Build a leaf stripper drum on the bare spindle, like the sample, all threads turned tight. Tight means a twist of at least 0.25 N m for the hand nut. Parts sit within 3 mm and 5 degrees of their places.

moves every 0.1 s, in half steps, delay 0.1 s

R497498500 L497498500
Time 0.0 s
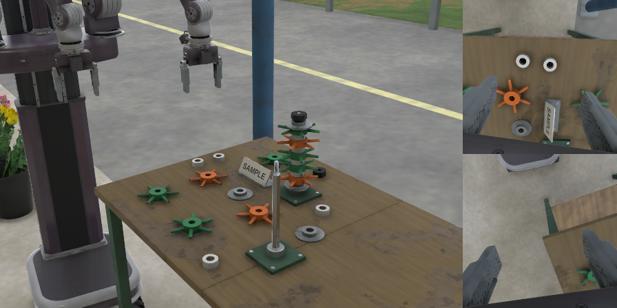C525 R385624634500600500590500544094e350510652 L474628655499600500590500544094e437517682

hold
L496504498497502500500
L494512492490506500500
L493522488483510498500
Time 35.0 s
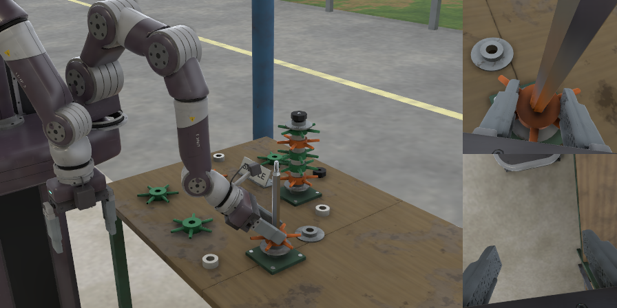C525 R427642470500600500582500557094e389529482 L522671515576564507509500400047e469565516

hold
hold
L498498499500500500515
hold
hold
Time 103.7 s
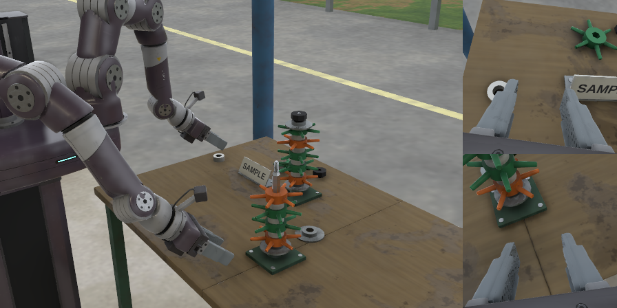C525 R493663491571564529538500407050e410573483 L486667640565565539552499414050e442561604

L498526581503470499500
L501522555503480499500
L501514531
L499504513500496500500
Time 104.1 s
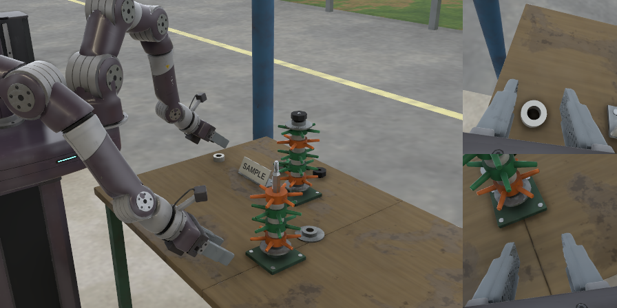C525 R493663491571564529538500407050e410573483 L486672653559564548563500423050e444568607

hold
hold
hold
hold
hold
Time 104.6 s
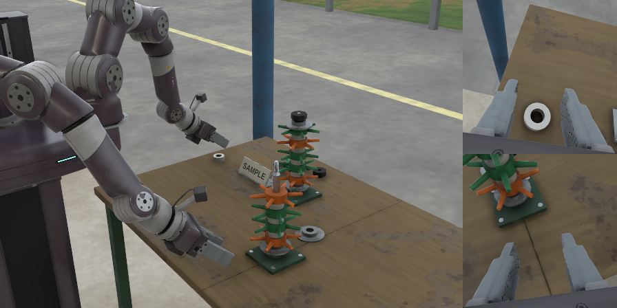C525 R493663491571564529538500407050e410573483 L486672654559564549564500423050e444568607

L500500500
hold
hold
hold
L498510495
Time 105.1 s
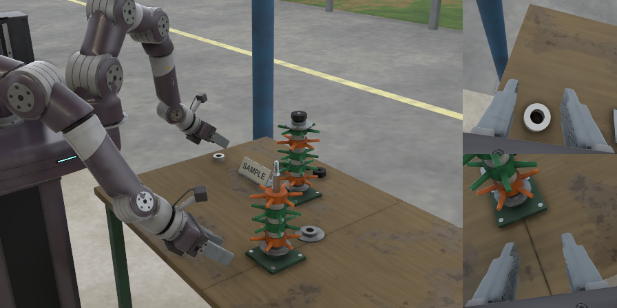C525 R493663491571564529538500407050e410573483 L486672654559565549564500423050e444568607

L497526492
L496538489
L496540489
L497534492
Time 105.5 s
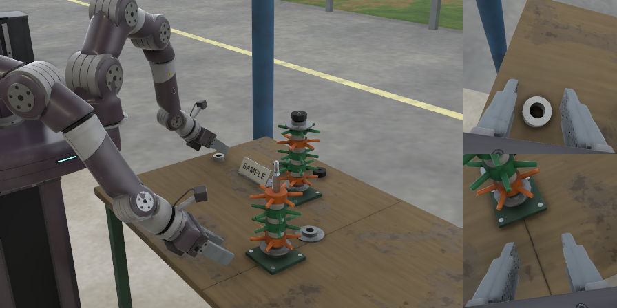C525 R493663491571564529538500407050e410573483 L486678652559564549564500423050e444573608

L497524497
L496512498
hold
L498498499
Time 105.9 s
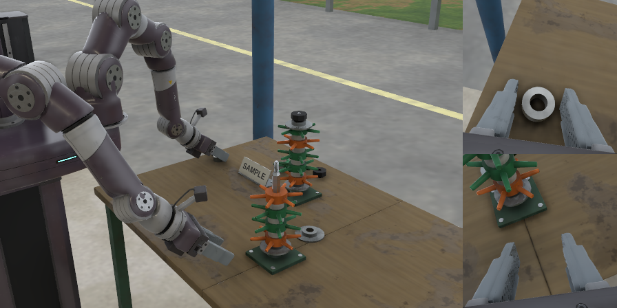C525 R493663491571564529538500407050e410573483 L486683652559564549564500423050e445578609

L498498499502500501460
L500498500502500501460
L499498497500500500465
hold
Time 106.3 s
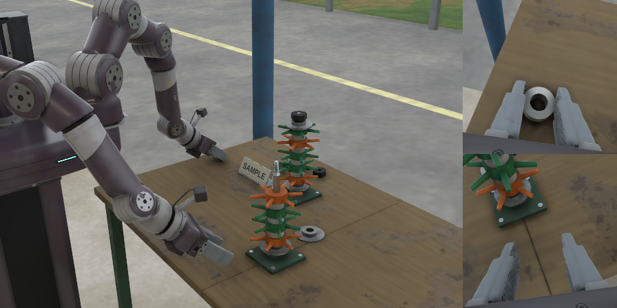C525 R493663491571564529538500407050e410573483 L486683652559564549564500423034e445578609

L498494499
L500478496
L502456486
L509436467501510498500
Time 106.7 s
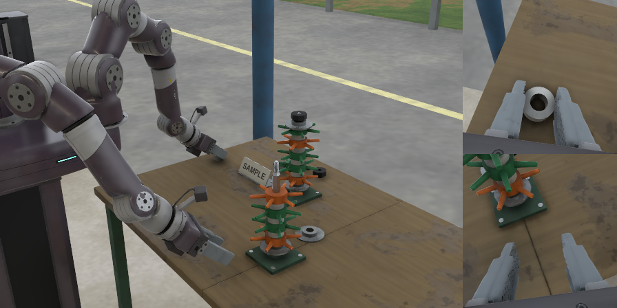C525 R493663491571565529538500407050e410573483 L486680651559565549564500423034e445576608

L516426446501522498500
L521426426500530500500
L524430414500532500500
L526436406498532499500
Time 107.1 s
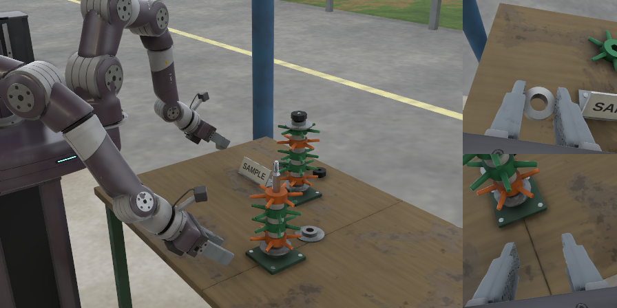C525 R493663491571564529538500407050e410573483 L489665639565564540552501414034e444563603

R498498499 L528442401498532499500
L527448400498532499500e502452453
L527450398500532500500
L528452396501532498500
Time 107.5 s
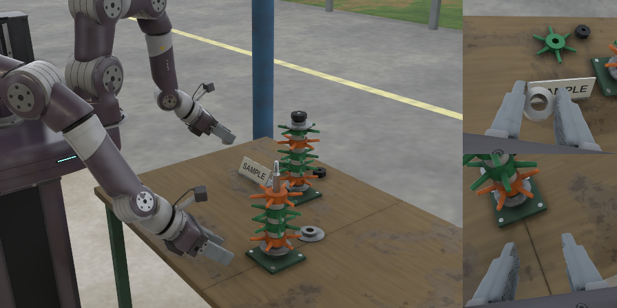C525 R493663491571564529538500407050e410573483 L496653616573565523530501405034e445548590

L526454395499532497500
L527454394498532499500
L527456394498532499500
L526458393498530499500
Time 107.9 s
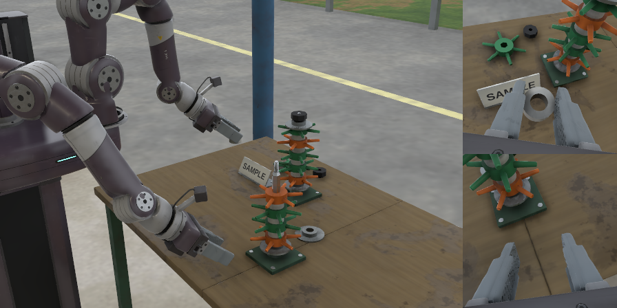C525 R493663491571565529538500407050e410573483 L501645598576565509511501401034e445541582

L526458393498530499500e507466452
L526458391498532499500
L526460391498532499500
L524464392498532499500
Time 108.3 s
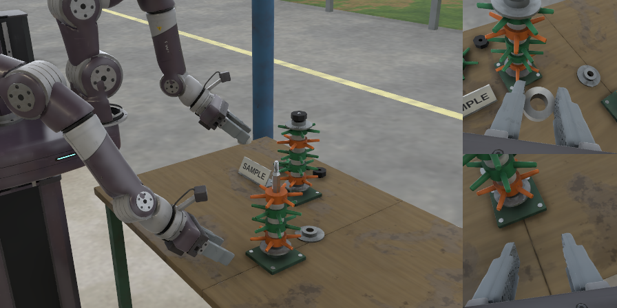C525 R493663491571565529538500407050e410573483 L507636576576565493490501400034e446533571

L524462392498532499500
L525462390498532499500
L523462389498532499500
L523464389498532499500
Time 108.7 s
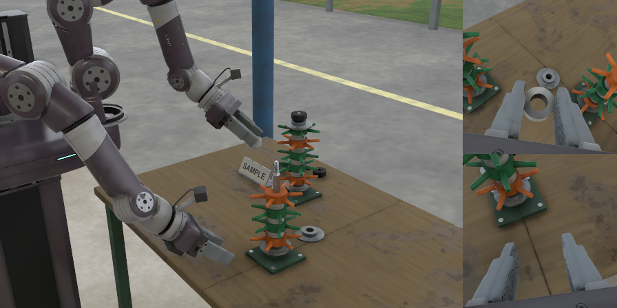C525 R493663491571565529538500407050e410573483 L513628551572565475467500406034e445527559

L523464389498532499500
L522466391499532497500
L521468393499532497500
L519474398500530500500
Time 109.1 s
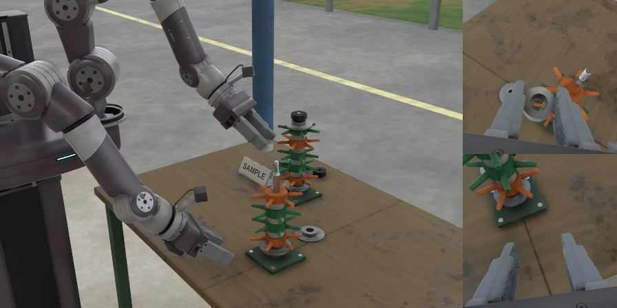C525 R493663491571565529538500407050e410573483 L518622529565564460447501415034e446524552

L517478411500526500500
L511488433498518499500
L507498457498510499500
L503498479
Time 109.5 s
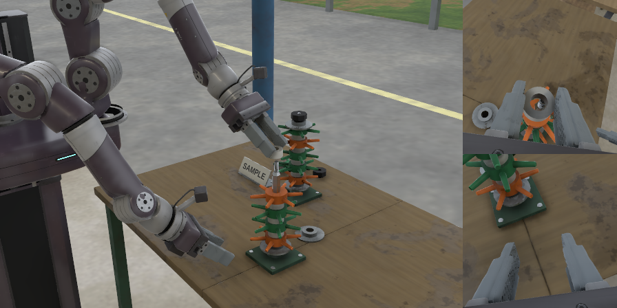C525 R494664491571565529538500407050e410573483 L521620514559565452436501423034e450524548

L499498493500502500500
hold
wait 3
L495496502
hold
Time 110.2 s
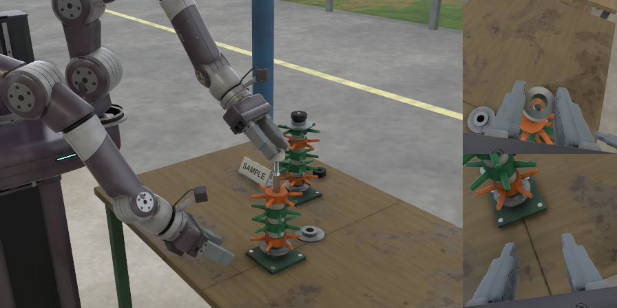C525 R494663491571565529538500407050e410573483 L522620513559565451436501423034e450524547

hold
L497498501
hold
hold
L498504499
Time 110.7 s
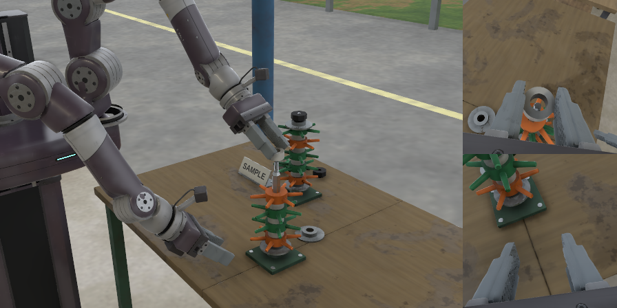C525 R494663491571564529538500407050e410573483 L521620513559565451436501423034e450524548

L499512497
L499522497498500499500
L497530501
L497538503
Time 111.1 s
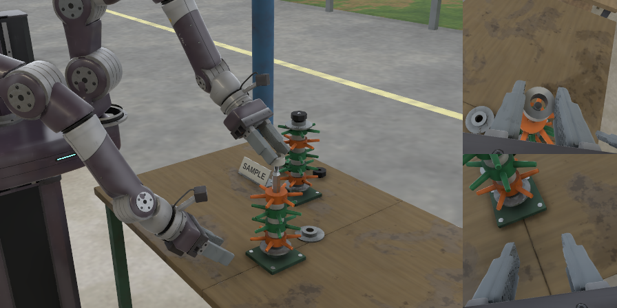C525 R494663491571564529538500407050e410573483 L522625513559564451436500424034e453527547

L497542501
L496550500
L496554500
L497546501
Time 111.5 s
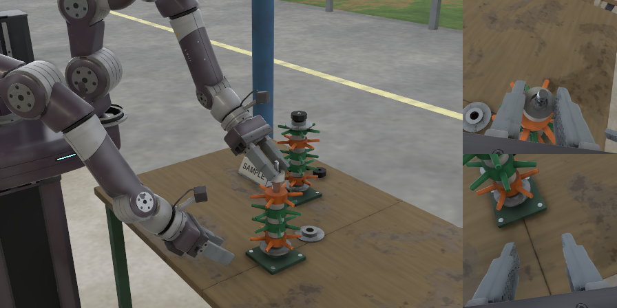C525 R493663491571564529538500407050e410573483 L521634513559564450436500424034e457533546

L497532501
L497514501
hold
L497500501
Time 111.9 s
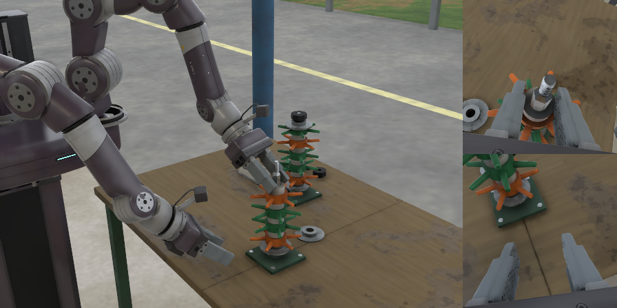C525 R493663491571564529538500407050e410573483 L522640513559564451436500423034e461538546

hold
L497500501500500500516
hold
hold
hold
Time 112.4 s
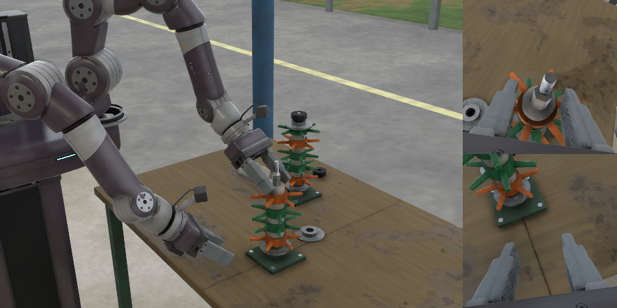C525 R494664491571565529538500407050e410573483 L522640513559564451436500423050e462539546

L495494502
L483480512
L473464525500500500512
L459448545502498501500
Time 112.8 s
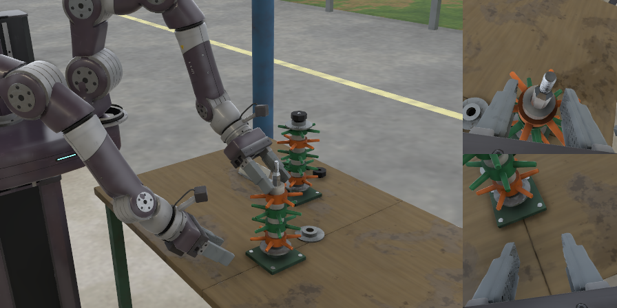C525 R494664491571565529538500407050e410573483 L520638515559564451436500423051e458535547

L450438561502494501500
L446436574503492503500
L448440584503492503500
L453446593503494503500
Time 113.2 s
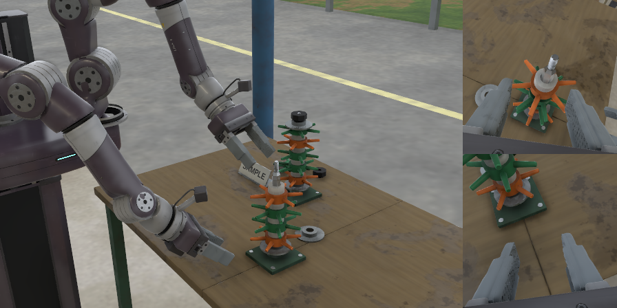C525 R493663491571564529538500407050e410573483 L510626528560565454439500421062e444523554

L456452599503494503500
L463464604503492503500
L469472609503492503500
L478484613503492503500
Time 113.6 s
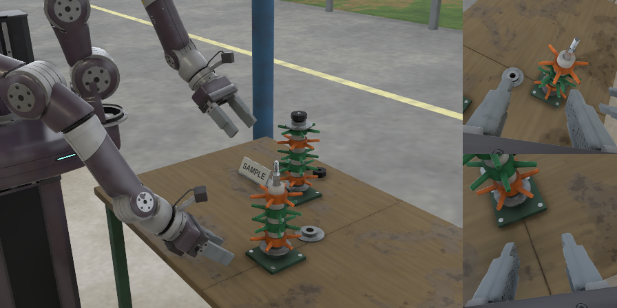C525 R493663491571564529538500407050e410573483 L502617548561567458443500418062e436516561

L490494617503492503500
L500508619503492503500
L510518617503492503500
L521530611503492503500
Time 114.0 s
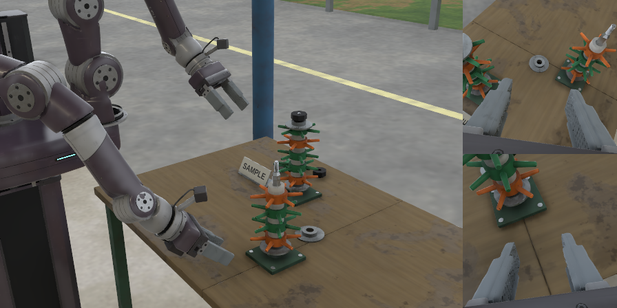C525 R493663491571564529538500407050e410573483 L501616572562568462447500415062e439518572

L528540606503490503500
L536548598503490503500
L543554593503492503500
L548560586504492502500
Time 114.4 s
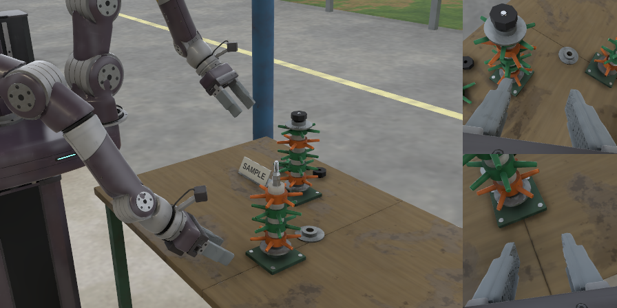C525 R493663491571564529538500407050e410573483 L508625594562570465452499412062e449527587

L552564582502490501500
L553566575502490501500
L558570571504490502500
L560572565504490502500
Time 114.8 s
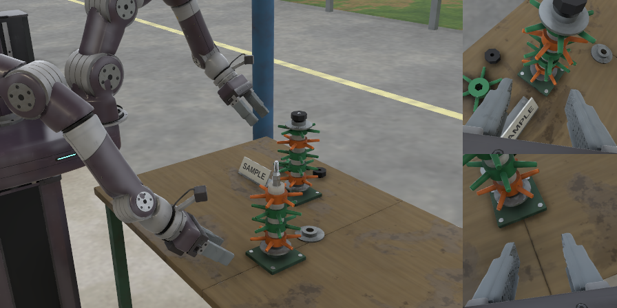C525 R493663491571564529538500407050e410573483 L517637608563571468456499410062e456538597

L563576560504490502500
L562578555504492502500
L563578554504492502500
L560576546502490501500
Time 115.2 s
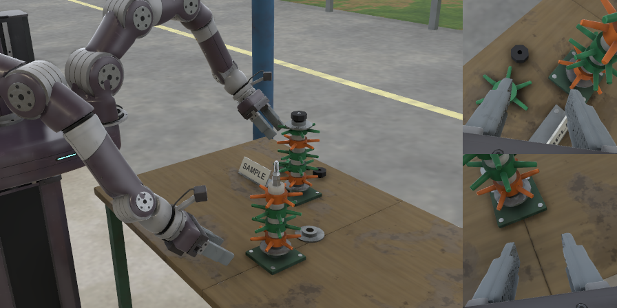C525 R493663491571564529538500407050e410573483 L530653621563573473461499408062e465556605

L556572537502490501500
L541556526
L527538517503496499500
L512518508
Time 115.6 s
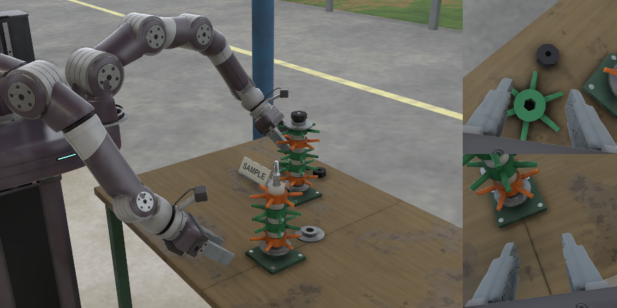C525 R494663491571565529538500407050e410573483 L542669630563574476465499406062e472577608

L504506502
Le507494503
hold
hold
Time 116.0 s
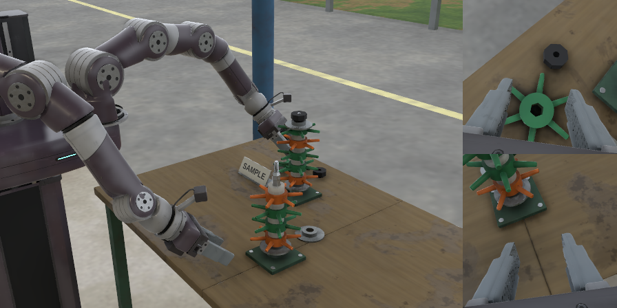C525 R493663491571564529538500407050e410573483 L544671630563574477466500406062e473578608

hold
hold
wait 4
L495510496500502500500
L495524496500504500500
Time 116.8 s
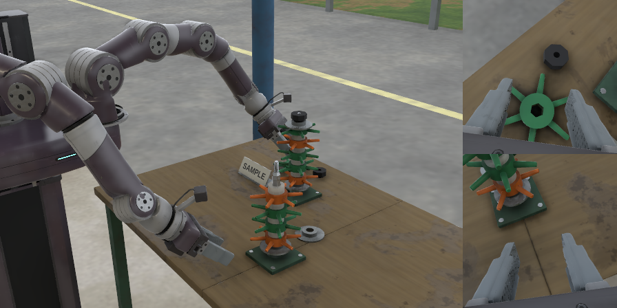C525 R493663491571564529538500407050e410573483 L544671630563574477466500406062e473578608

L495536496500504500500
L495540496500504500500
L495536497
L496524498
